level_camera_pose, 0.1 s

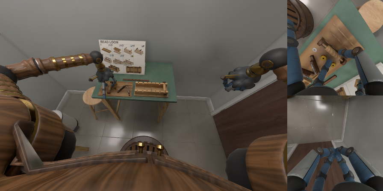R 568 513 388, 19 95 25, 71 -31 64, 5, tips 0 -13 178, 11 0 179, 0 12 178, -12 0 178. L -309 683 537, 0 100 -1, -100 0 5, 35, tips 0 27 179, 146 0 158, 0 -27 179, -146 0 158. Base. Camera 731, 0 85 52, 100 0 0
R642628347519595525571469564005t500500500i500500500m500500500r500500500 L423671384500600499400500505035t500500500i500500500m500500500r500500500 B500500500

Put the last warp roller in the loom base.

R642628347518595525571469564000t500502499i496500498m500496498r503500498 L423675384500600500400500505035
